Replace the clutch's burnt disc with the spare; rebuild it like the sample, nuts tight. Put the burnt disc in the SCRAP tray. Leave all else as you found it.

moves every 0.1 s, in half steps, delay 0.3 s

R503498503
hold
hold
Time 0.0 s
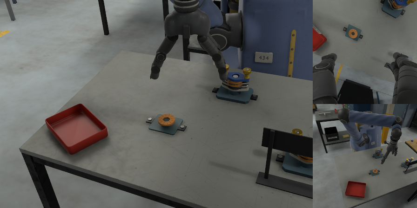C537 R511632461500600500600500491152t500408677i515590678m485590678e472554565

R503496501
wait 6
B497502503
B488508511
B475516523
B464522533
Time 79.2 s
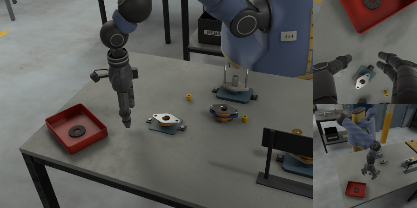C537 R469674478499600500503500600070t500453675i515546677m485546677e480573589

R566526504501544497500e499504487
R534522504501528497500e503500490
Re500502494
hold
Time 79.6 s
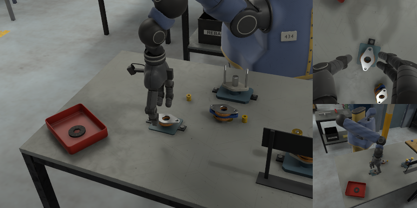C537 R490677478499600500539500592070t500453675i515546677m485545677e480574589

R501496502
R503500501
R505514502
R505528502
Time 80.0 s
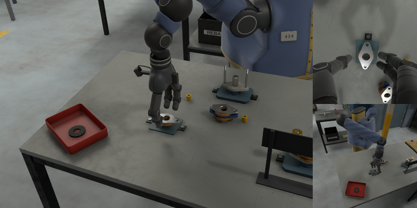C537 R491678478500600500543500590070t500453675i515546677m485545677e480573588

R505532502
R503526503
R503512503
hold
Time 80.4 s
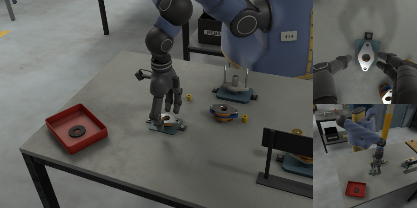C537 R492684478500600500543500590070t500453675i515546677m485545677e478576587

hold
R501496502
hold
hold
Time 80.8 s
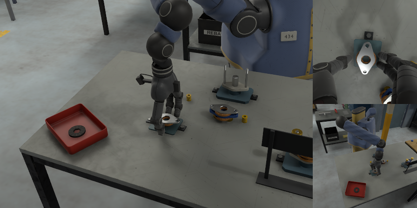C537 R492686478500600500543500591070t500453675i515546677m485545677e477577587

Rt500506502i500496502m500496502
hold
Rt500507501i500495501m500495501
Rt500509500i500493500m500493500
Rt500509500i500493500m500493500
Ri500493500m500493500
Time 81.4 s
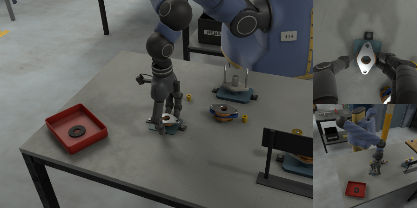C537 R492685478500600500543500591061t500459677i515543678m485542678e477577587

Rt500504500i500493500m500493500
Rt500505500i500493500m500493500
Rt500507498m500492499
Rt500510498m500491499
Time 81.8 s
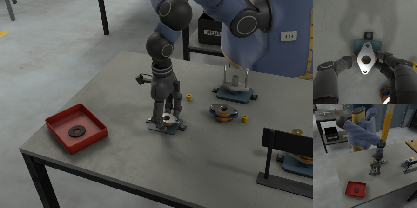C537 R492685478500600500543500591048t500465677i515537679m485535679e477577587

Rt500511497i500494499m500490498
Rt500512496
R501496502
R501482502
R501462502
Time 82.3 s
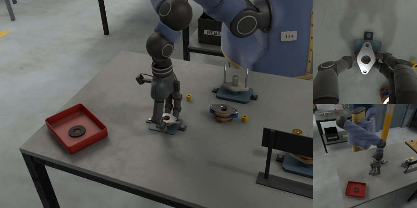C537 R492685478500600501543499591046t500467677i515537679m485534679e477577587

R503436503
R504418505
R507406506
R515408511
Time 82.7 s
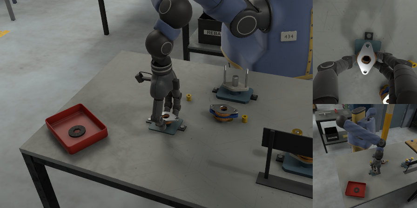C537 R492681478500600500542500591045t500467676i515537679m485534679e480573588

R534424521
R556446532
R574472546
R586488554
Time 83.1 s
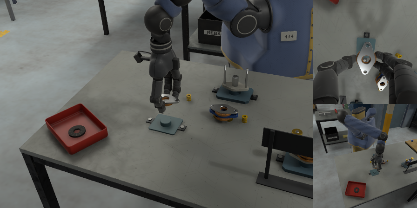C537 R493665479500600500543500591045t500467676i515537679m485534679e486567592

R594494557
R596494559
R596496559
R596498557
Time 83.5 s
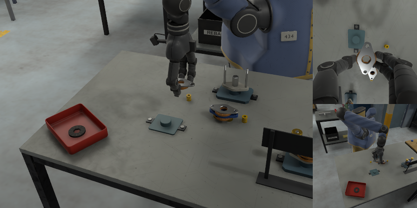C537 R510658489499600500543501590045t500467676i515537679m485534679e488563600

R596498557
R594496557
R589496555
R583496551
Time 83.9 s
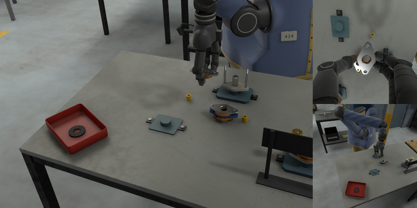C537 R530658501499600500543501590045t500467676i515537679m485534679e487563605

R565498539
R546498529
R526498518
hold
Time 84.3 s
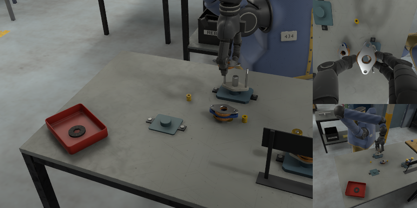C537 R546658510499600500543501590045t500467676i515537679m485534679e488562607

hold
hold
R504508500
R506520500
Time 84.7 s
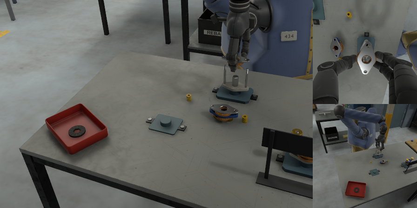C537 R552658514499600500543500590045t500467676i515537679m485534679e488562607

R506528500
R503526501
R501520502
R501516502
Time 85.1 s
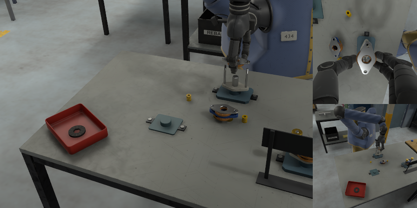C537 R552661514500600500543500590045t500467676i515537679m485534679e487563605

R500516504
R498518505
R498516505
R501516502
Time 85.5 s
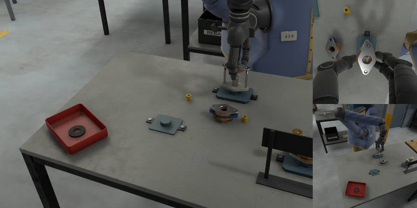C537 R552666514500600500543500590045t500467676i515537679m485534679e485565603

R503522501
R503530503
R501534504
R501532504t500499501m500492498
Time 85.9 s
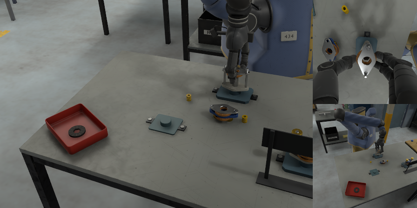C537 R552671514500600500543500590045t500467676i515537679m485534679e483567601

R501526502497502499500t500491503
R501520502
R501516502500500500500t500497501m500500501
hold
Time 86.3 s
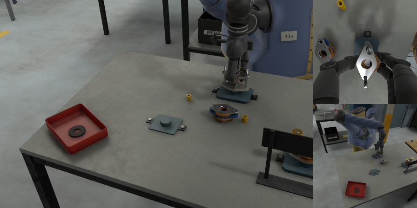C537 R552677514500600501543500590031t500475674i515531678m485525677e481569599

Rt500501500
hold
Rt500484500i500517500m500526504
R500504500m500531504
